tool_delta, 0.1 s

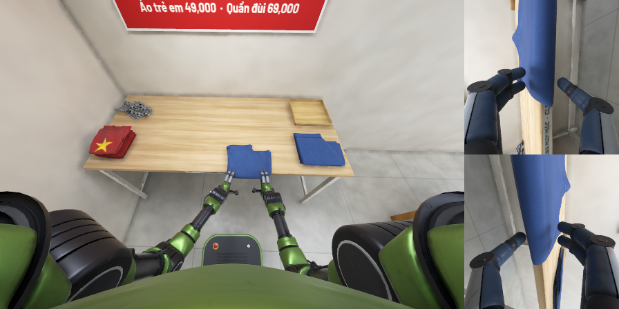R 194 910 417, -4 30 95, -1 -95 30, 48, tips 0 -33 146, 12 32 147, -12 32 147. L -5 912 418, 33 31 89, -11 95 -29, 48, tips 0 33 146, 12 -32 147, -12 -32 147. Base. Head 0 57. Camera 1719, 0 84 54, 100 0 0

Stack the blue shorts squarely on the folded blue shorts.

R500502499501500500491t500505500i500494500m500495500 L500499499500500500492t500495500i500505500m500505500 B500500500
